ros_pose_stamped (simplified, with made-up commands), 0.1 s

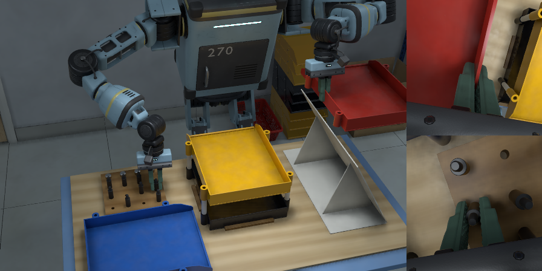R 464 -362 47, 26 -2 -97, -9 -100 0, 15. L 497 177 337, 26 0 -97, 0 -100 0, 3. Base. Camera 1759 -515 1240, -77 19 -60, 23 97 0
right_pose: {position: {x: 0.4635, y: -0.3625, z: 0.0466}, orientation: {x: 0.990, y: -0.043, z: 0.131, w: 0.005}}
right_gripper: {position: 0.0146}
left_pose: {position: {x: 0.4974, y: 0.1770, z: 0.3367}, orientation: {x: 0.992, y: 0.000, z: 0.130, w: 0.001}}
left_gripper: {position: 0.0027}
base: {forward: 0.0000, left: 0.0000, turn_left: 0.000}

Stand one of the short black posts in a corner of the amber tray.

right_pose: {position: {x: 0.4696, y: -0.3576, z: 0.0747}, orientation: {x: 0.990, y: -0.043, z: 0.132, w: 0.005}}
right_gripper: {position: 0.0000}
left_pose: {position: {x: 0.4970, y: 0.1772, z: 0.3380}, orientation: {x: 0.991, y: 0.000, z: 0.130, w: -0.005}}
left_gripper: {position: 0.0003}
base: {forward: 0.0000, left: -0.0001, turn_left: 0.000}
